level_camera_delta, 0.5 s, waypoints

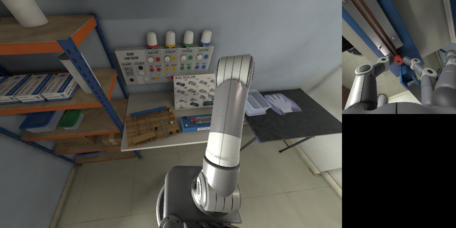R 390 742 556, 0 100 0, 49 0 87, 22, tips 0 -25 176, 30 118 162, 0 21 177, -30 118 163. Base. Camera 1683, 0 79 61, 100 0 0

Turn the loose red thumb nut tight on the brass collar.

R501500500500375500498t500502500i500507495m500499500r500507494
